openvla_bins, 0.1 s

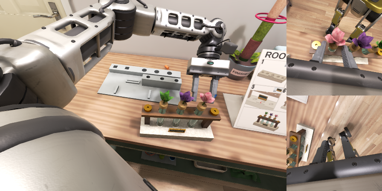R 319 100 246, 0 65 76, 51 65 -56, 36. L 187 10 403, -12 99 3, -99 -12 11, 40. Base. Head 40 49. Camera 482, 0 -66 -75

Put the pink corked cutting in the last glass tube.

128 128 128 128 128 128 84 129 117 127 128 128 128 94 128 128 128 128 128
